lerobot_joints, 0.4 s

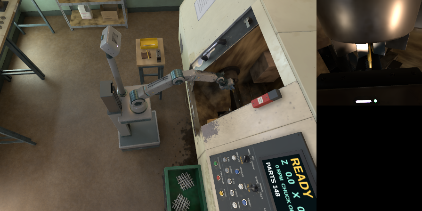R joints -6 53 -6 58 -15 23 109, 889 3 168, 73 -13 -66, 67 -1 74, 9. Torso joints 510. Base. Camera 128 -704 1545, 7 41 -91, 99 -13 1
{"j1.pos": -5.8, "j2.pos": 52.7, "j3.pos": -6.3, "j4.pos": 57.6, "j5.pos": -14.7, "j6.pos": 23.4, "j7.pos": 109.4, "grip.pos": 9, "t1.pos": 510.5, "forward.pos": 0.0, "left.pos": 0.0, "turn_left.pos": 0.0}

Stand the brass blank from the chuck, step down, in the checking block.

{"j1.pos": -5.1, "j2.pos": 52.5, "j3.pos": -5.9, "j4.pos": 58.0, "j5.pos": -14.6, "j6.pos": 23.0, "j7.pos": 108.6, "grip.pos": 0, "t1.pos": 510.5, "forward.pos": 0.0, "left.pos": 0.0, "turn_left.pos": 0.0}
